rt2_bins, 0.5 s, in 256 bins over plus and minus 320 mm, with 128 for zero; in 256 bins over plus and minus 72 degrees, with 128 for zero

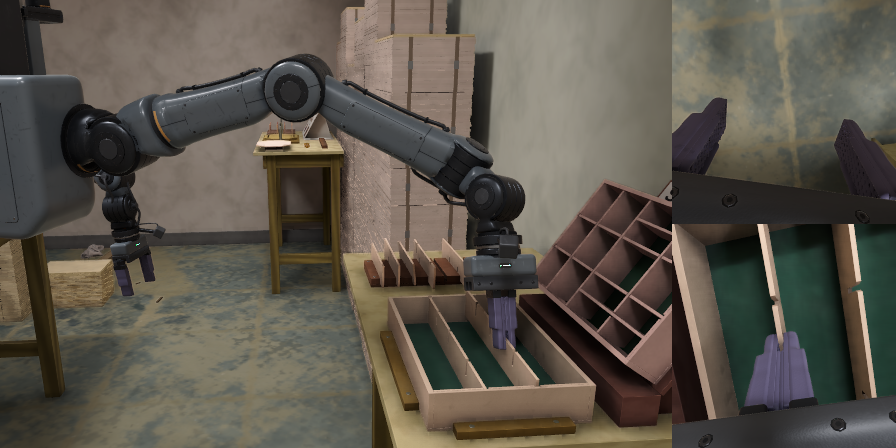R -69 -905 908, -34 -11 -93, -31 95 0, 3. L 390 -5 747, 1 -14 -99, -100 -1 -1, 94. Base. Camera -871 -855 1291, 94 23 -26, 24 -97 -1

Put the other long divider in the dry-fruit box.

0 128 128 123 128 128 128 255 128 128 128 128 128 128 0 128 128 128
